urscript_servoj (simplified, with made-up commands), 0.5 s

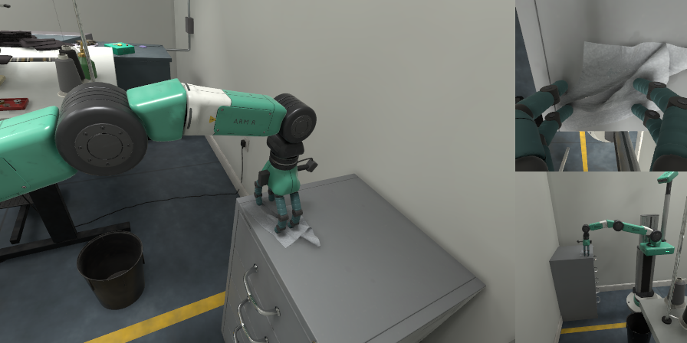R joints 89 67 32 0 78 90, 70 -690 796, 0 -6 -100, -100 -2 0, 79, tips 18 -48 146, 18 47 147, -18 48 146, -18 -47 146. Torso joints 646. Camera -299 -402 1239, 70 -42 -58, -42 -90 13
servoj([1.5564, 1.1635, 0.5589, 0.0008, 1.3573, 1.5659])
rq_move(95)
set_thumb([0.018, -0.048, 0.146])
set_index([0.018, 0.047, 0.147])
set_middle([-0.018, 0.048, 0.146])
set_ring([-0.018, -0.047, 0.146])
set_torso([0.646])

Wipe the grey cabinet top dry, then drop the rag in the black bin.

servoj([1.6083, 1.1753, 0.5690, -0.0033, 1.1020, 1.5725])
rq_move(96)
set_thumb([0.018, -0.048, 0.147])
set_middle([-0.018, 0.045, 0.147])
set_ring([-0.018, -0.052, 0.147])
